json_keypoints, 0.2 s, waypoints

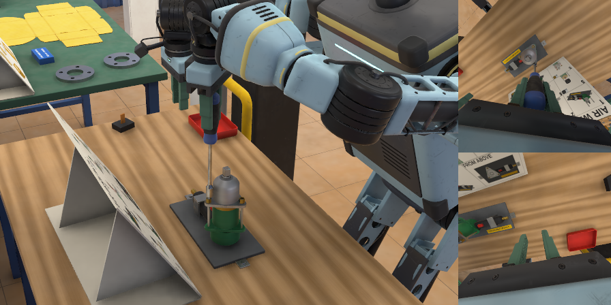R 434 -274 211, 0 0 -100, -1 -100 0, 30. L 487 5 311, -1 -1 -100, 74 67 -2, 29. Base. Camera 925 925 849, -39 -76 -51, -89 45 2
{"right": {"points": [434.0, -273.9, 331.1, 434.1, -249.3, 211.0, 433.7, -299.0, 211.1]}, "left": {"points": [488.7, 5.9, 431.2, 505.2, 21.0, 310.8, 468.8, -11.7, 311.7]}, "base": [0.0, 0.0, 0.000]}

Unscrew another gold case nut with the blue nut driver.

{"right": {"points": [434.2, -274.1, 331.8, 434.3, -249.5, 211.7, 434.5, -299.2, 211.8]}, "left": {"points": [488.5, 4.2, 430.9, 493.3, 10.4, 310.8, 480.7, -5.1, 311.1]}, "base": [0.8, -0.2, 0.000]}
